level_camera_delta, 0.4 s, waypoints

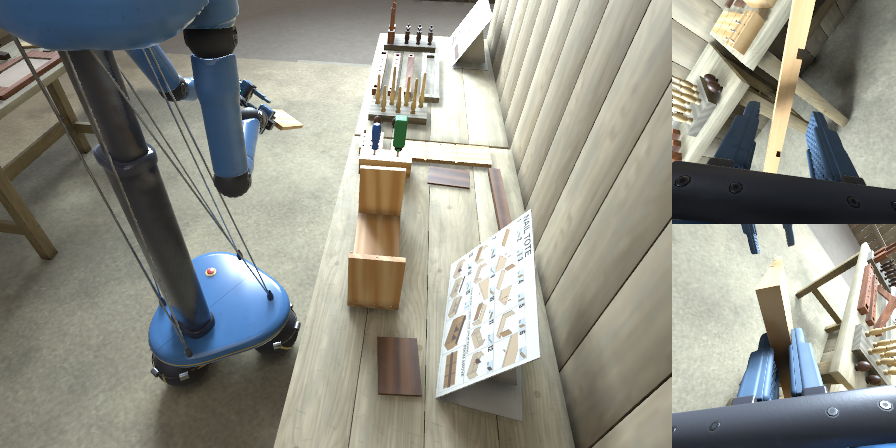R -253 845 1440, 14 50 85, 57 -75 34, 16. L -303 894 1624, 81 43 -39, -56 75 -35, 46. Base. Camera 993, 0 69 72, 100 1 0

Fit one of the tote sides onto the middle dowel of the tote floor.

R500499500502500500484 L579542464501499501500 B500500500
